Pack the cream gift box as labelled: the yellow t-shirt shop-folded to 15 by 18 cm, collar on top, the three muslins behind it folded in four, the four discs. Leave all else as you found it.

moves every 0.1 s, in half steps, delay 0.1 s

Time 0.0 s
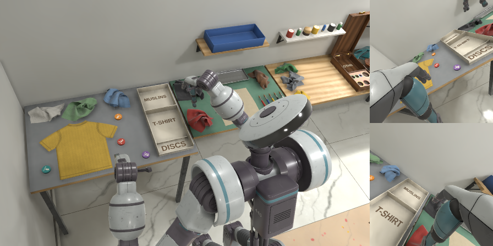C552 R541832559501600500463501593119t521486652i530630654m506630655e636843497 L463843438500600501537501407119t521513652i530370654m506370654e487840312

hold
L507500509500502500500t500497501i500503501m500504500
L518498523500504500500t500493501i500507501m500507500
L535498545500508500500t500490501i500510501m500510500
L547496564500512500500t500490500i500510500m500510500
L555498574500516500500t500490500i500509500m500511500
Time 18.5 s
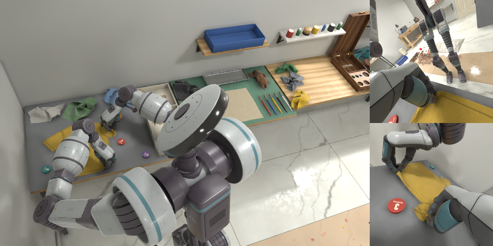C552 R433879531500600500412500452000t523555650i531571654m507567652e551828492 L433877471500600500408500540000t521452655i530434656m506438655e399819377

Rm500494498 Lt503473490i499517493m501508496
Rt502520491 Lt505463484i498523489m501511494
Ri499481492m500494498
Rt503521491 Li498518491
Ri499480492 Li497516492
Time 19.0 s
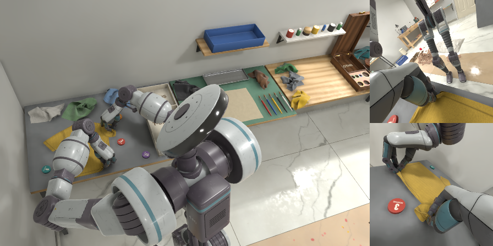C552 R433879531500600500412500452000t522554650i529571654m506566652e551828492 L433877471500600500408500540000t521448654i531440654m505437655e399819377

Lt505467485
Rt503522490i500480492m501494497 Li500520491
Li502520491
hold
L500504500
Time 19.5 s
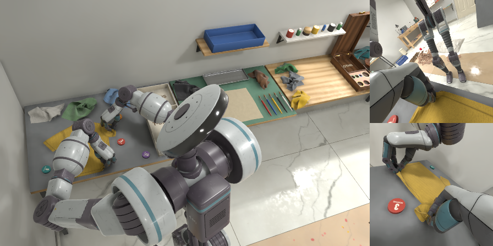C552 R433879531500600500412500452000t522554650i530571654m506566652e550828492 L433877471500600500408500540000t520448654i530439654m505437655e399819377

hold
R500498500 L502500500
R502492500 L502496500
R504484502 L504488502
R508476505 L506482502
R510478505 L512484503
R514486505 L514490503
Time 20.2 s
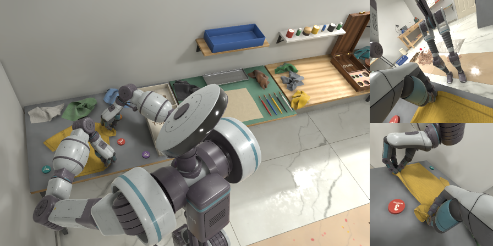C552 R434875531500600500412500452000t522554650i530571654m506566652e552827493 L434875471500600500408500540000t520448654i531439654m505437655e399819377

R516492503 L516494505
R518494505 L518496507
R522496508 L522498508
R525498510 L523500508
R525500508 L522500506
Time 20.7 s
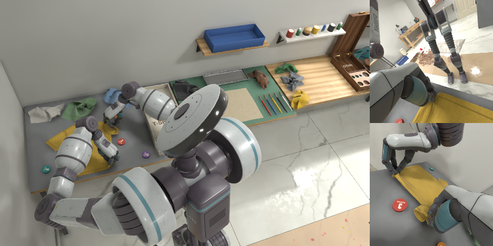C552 R439873533500600500412500452000t522554650i530571654m506566652e556827494 L438874473500600500408500540000t520448654i531439654m505437655e400820379

R520500505 L518498505
R512500503 L510500503
L504500502
hold
hold
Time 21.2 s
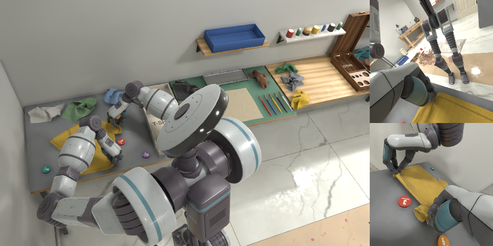C552 R442873534500600500412500452000t522554650i530571654m506566652e559827494 L441873474500600500408500540000t520448654i531439654m505437655e401820380

hold
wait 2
R498494500500502500500 L500498500500496500500
R494484498 L498496498500488500500
R488474495500506500500 L498492496500480500500
R484470493500506500500 L496490494500474500500
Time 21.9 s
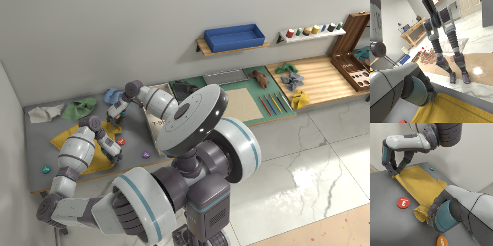C552 R440869533500600500411500455000t522554650i530571654m506566652e558827495 L441872473500600500405500531000t520448654i530439654m505437655e401821378

R483470491500508500500 L496490496500472500500
R481470491500508500500 L494490496500470500500
R479476488500508500500 L494494496500470498500
R475478488500508500500 L492494495500470496500
R471478486500508500500 L490494495500472496500
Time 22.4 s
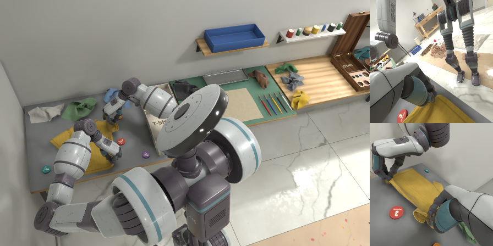C552 R436863531500600500408500460000t522554650i530571654m506566652e556826495 L440870473501600500400501508000t519448654i530439654m505437655e400822370

R467478486500508500500 L490494495500472494500
R465482483500510500500 L490494495500472494500
R465484483500510500500 L488496495500472494500
R463486483500508500500 L490498493500472496500
R463490483500508500500 L490498493502470496500
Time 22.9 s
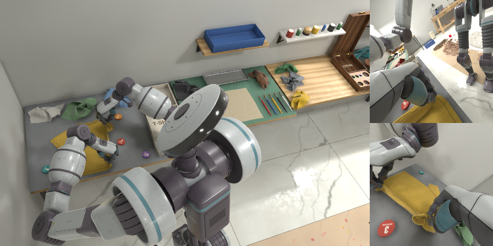C552 R427859527500600500405500468000t522554650i530571654m506566652e550826494 L438869471505600501402505483000t519448654i530439654m505437655e400824361

R463498483500508502500 L488500493502470494500
R465504481500510502500 L486502493502472494500m501512493
R463508483500510500500 L490504493504472494500
R463512483502510500500 L488504493504472494500
R461516483502510500500 L488506493504472494500m503509495
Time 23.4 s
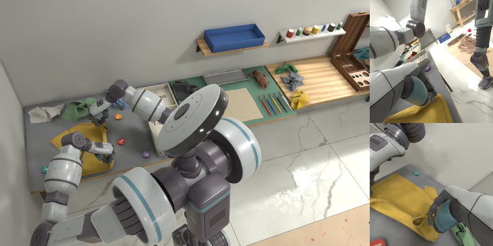C552 R418859523500600500403500475000t522554650i530571654m506566652e543827491 L435869470510599505409511459000t519446653i531438654m504440654e401826350

R463518481500510500500 L488506493502472494500t503502500i499497500m502495501
R465518483500508500500 L489508491502472494500
R465520483500508500500 L488508493504472494500i499499500
R469524486500510500500e486500495 L490510493504472494500t504484494i499511496m500504498e509504453
R469526484500510502500e492494505 L492510493504472496500
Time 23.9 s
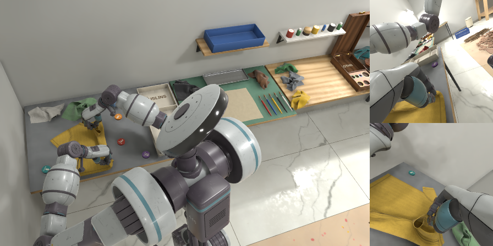C552 R408865518500600499401500484000t522554650i530571654m506566652e537828488 L432871468513599510424517437000t519447653i530436654m506437654e403828339

R473530488502508502500e492496501 L492512493504470496500t503491497i500506498m500503499
R473534488502508500500e487504489 L494514494504472496500t502497499i500502499m500501500
R477530488500508500500 L494514494504476498500t502500500i501500500m500499500
R484524493500506500500 L496508496504484498500
R492512497 L498504498t501499499
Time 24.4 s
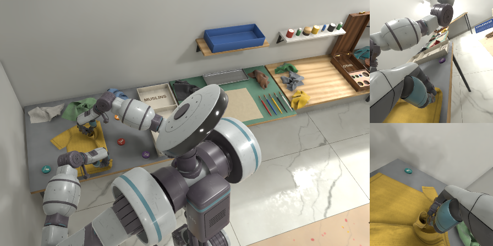C552 R403872516501600500400501490000t522554650i530571654m506566652e534828486 L430874467513598516438520424000t520449653i531435655m506436654e407829329

L500502500500496500500m500501500
Lt501498499
R500500500 Li500502499
hold
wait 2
Li499501500e520516501
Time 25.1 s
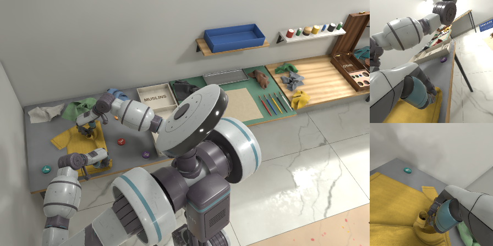C552 R403872516500600500400500490000t522554650i530571654m506566652e534828486 L430874467513598516439520423000t520449652i531436654m506437654e407829329

Le544536505
Le560548508
L502502500500500500500e563548511
Le565546515
Le567544519
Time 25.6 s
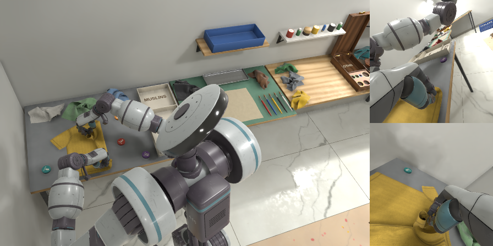C552 R403872516500600500400500490000t522554650i530571654m506566652e534828486 L431874467513598517439521423000t520449652i530435655m506437654e421840331

Le568544523
Le561536522
hold
L500498500
hold
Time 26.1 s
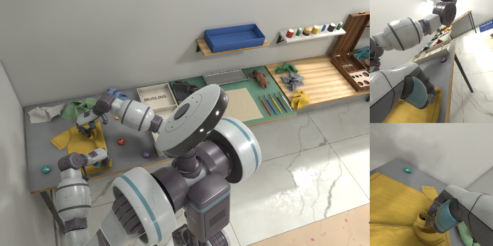C552 R403872516500600500400500490000t522554650i530571654m506566652e534828486 L431874467513598516439521423000t520449652i530435655m506437654e432846335

hold
hold
hold
R502504500 L490502497500498500500
R504510502 L480504493500496500500
R504514502 L475506488500496500500
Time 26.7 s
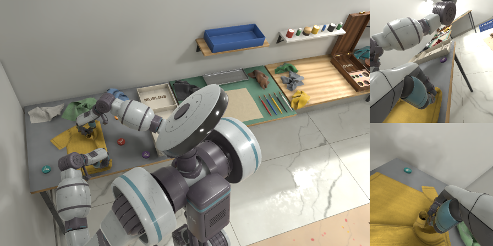C552 R403873516500600500400500490000t522554650i530571654m506566652e534829486 L429874467513598516440521423000t520449652i530435655m506437654e431846334

R504512502 L479506488500496500500e505502490
L486504493e506502494
R502504500
hold
hold
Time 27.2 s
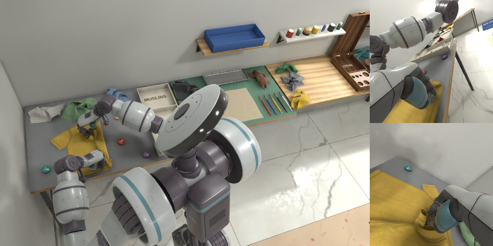C552 R403875516500600500400500490000t522554650i530571654m506566652e535829485 L426875465512598517442521422000t520449652i530435655m506437654e432846333

hold
L500500500
Rt502518492i499483493m500496498
Rt501503498i500495497m500505500
Rt500485502i500509500m500515502
Rt499478503i500513501m500516502
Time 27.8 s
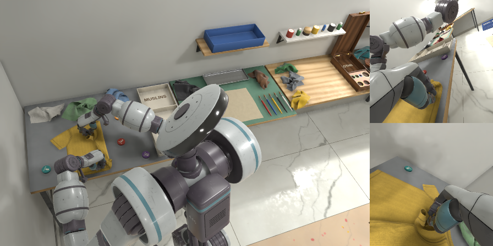C552 R404875516500600500400500490000t522551650i530572653m506571653e535829485 L426875465512598517441521422000t520449652i530435655m506437654e432846332

Rt499477503i500514501m500513501
Rt499489501i500507500
Ri500502500m500503500
Li500501499
Ri500499500
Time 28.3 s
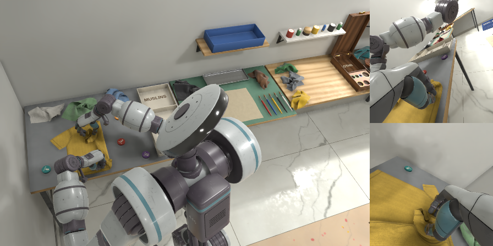C552 R404875516500600500400500490033t521531653i530585655m506584654e535829485 L426875465512598517441521422000t520449652i530435654m506437654e432846332

hold
Li500501500
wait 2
R498490498500496500500 L500494502498502502500t501500500i500499500m500498500
R496478496500492500500 L498486504496504504500t501509500i501490501m500491500
R492462495500488500500 L496474506491508507500t501520500i501482501m500483500
R492456493500484500500 L498470506489510509500t500521500i500480500m500487499
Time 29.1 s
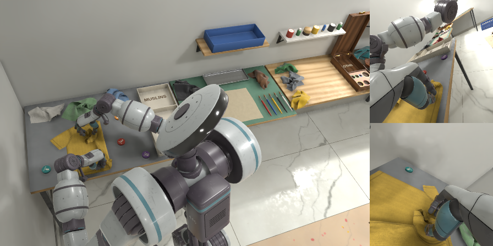C552 R403872515500600500401500487033t521531653i530584654m506584654e534827487 L425873465511598515440518422003t520453652i531429655m506431654e429845335

R490450493500482500500 L497464508489512509500t500514500m500487500
R492452493500482500500 L498466506489512509500i499495499
R492460493500486500500 L496470504489510507500t501501501i499499500
R494468496500490500500 L498478504492506505500
R496484496498494500500
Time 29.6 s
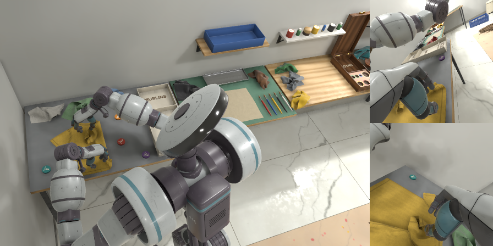C552 R401861514500600501404500473033t521531653i530584654m506584654e530823490 L424865466503600504432506427037t521471653i530413655m506415654e421841342

Lt500499500i500501500
L500498500
L500498500
hold
R504500502t500503500i500497500m500497500 L506502504500502500500m500499500
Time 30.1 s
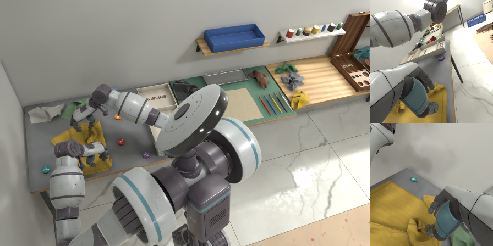C552 R401860514500600500404500472033t521531653i530584654m506584654e530822491 L424865467503600504431505427036t521470653i530414655m506415654e420841342

R514502507t500506500i500496500m500494500 L515502511500506500500
R523506512500498500500i500496500m500496500 L527502520498512502500
R533510516500496500500i500496500m500496500 L536504527498518504500
R537514517500496500500t500503500i500496500m500496500 L540506529498520504500
R537518517500496500500t500503500i500496500 L538510527498520502500
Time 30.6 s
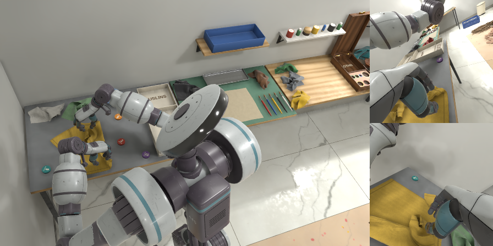C552 R406861516500600500405500470021t521537653i530579654m506579654e535823492 L430865471502600502425503434036t521470653i530414655m506414654e420841350

R529520512500496500500t500503500 L533512520498520502500
R523522510500496500500t501504499i500497499 L525514516498520504500
R518524507500496500500t500499500i500499500 L515516509498518502500
R516530505t500501500 L510520507498512500500
R512534505t500506498i500496499m500498499 L508524505500506500500e510508507
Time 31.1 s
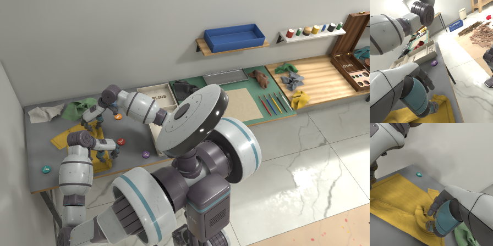C552 R412866519500600500406500467015t521540653i530575654m506576654e540825492 L437869475500600500415500447036t521470653i530414655m506414654e420840357

R510540505t501513497i500492498m500496499 L506532502e514510501
R506538502t500497501i500501501m500501501 L504532500500502500500
R502530502t500498501i500501501m500500501 L500526500
R500522500t499493502i500505501m500502501 L498518500
L500510498
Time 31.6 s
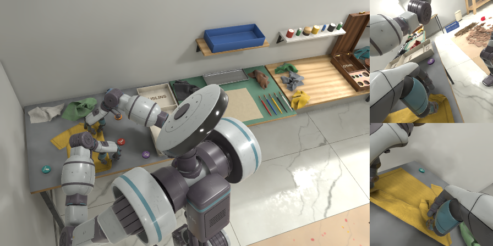C552 R414875519500600500406500467010t522543652i530572654m506575654e541827490 L438876475500600500414500449036t521470653i530414655m506414654e422842357

R500500500t500498501
hold
L500500500
hold
hold
hold
